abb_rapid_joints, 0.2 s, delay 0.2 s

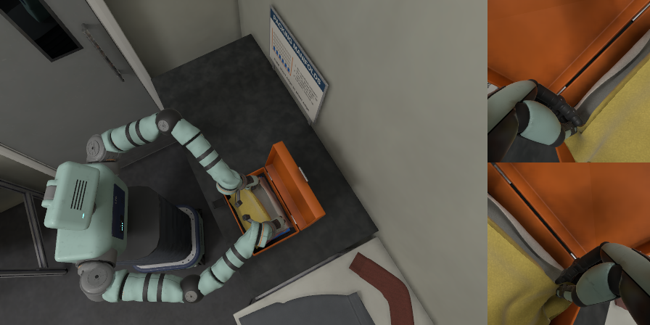R joints 82 30 -44 58 85 -89 39, 676 -97 118, -11 -5 -99, 91 41 -12, 0, tips 12 37 104, 19 46 106, 3 45 106. L joints 121 34 -116 81 -108 70 -104, 603 67 119, -11 -5 -99, -91 -40 12, 0, tips 8 -41 101, 19 -42 104, 3 -53 105. Torso joints 225. Base. Camera 627 -246 1319, -3 33 -94, 99 -10 -7
T_ROB_R: MoveAbsJ [81.7,30.2,-44.0,58.2,85.4,-88.8,39.4], vmax, fine, tool0;
T_ROB_R: g_MoveTo 0.0;
T_ROB_R: Set_thumb [12.0,37.2,103.8];
T_ROB_R: Set_index [19.1,46.4,106.1];
T_ROB_R: Set_middle [3.3,44.9,105.9];
T_ROB_L: MoveAbsJ [121.2,33.8,-116.3,80.7,-108.1,70.4,-103.8], vmax, fine, tool0;
T_ROB_L: g_MoveTo 0.0;
T_ROB_L: Set_thumb [8.5,-40.6,101.1];
T_ROB_L: Set_index [18.7,-41.6,103.6];
T_ROB_L: Set_middle [3.0,-53.3,104.9];
Set_torso [224.6];
Set_base [0.0,0.0,0.0];

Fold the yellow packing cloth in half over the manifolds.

T_ROB_R: MoveAbsJ [82.8,27.1,-44.1,51.5,84.1,-85.7,34.5], vmax, fine, tool0;
T_ROB_R: Set_thumb [14.4,48.5,99.6];
T_ROB_R: Set_index [17.2,35.5,101.9];
T_ROB_R: Set_middle [3.8,39.8,103.5];
T_ROB_L: MoveAbsJ [119.2,33.1,-116.3,78.0,-107.9,69.6,-104.4], vmax, fine, tool0;
T_ROB_L: Set_thumb [15.9,-60.3,90.1];
T_ROB_L: Set_index [16.1,-28.5,96.4];
T_ROB_L: Set_middle [3.5,-44.3,101.4];
Set_base [0.0,-0.1,0.0];
